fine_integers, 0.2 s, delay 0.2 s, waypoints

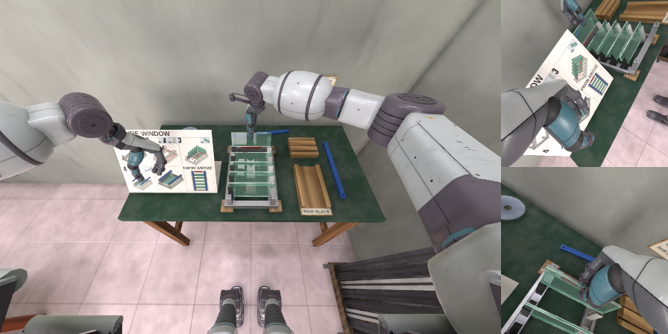R 735 -4 145, -39 2 -92, 92 -3 -39, 0, tips 22 48 153, 34 67 155, 10 68 154. L 446 366 225, -37 20 -91, -79 44 42, 40, tips 21 -28 153, 34 -88 154, 9 -88 154. Base. Head 0 54. Camera 116 0 728, 58 0 -81, 0 -100 0
73532,-367,14547,-20232,-19605,3945,0,2151,4769,15279,3369,6701,15499,970,6800,15432,44554,36567,22488,14598,-24652,-5447,4038,2127,-2751,15274,3394,-8844,15431,947,-8813,15386,0,0,0,16,9508

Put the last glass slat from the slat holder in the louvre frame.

73046,-401,13487,-20095,-19652,4046,0,2346,6703,14533,3116,5584,15073,830,5865,14948,44510,36537,22513,14601,-24657,-5447,4060,2141,-2729,15276,3398,-8798,15425,944,-8821,15382,-6,-11,0,16,9505
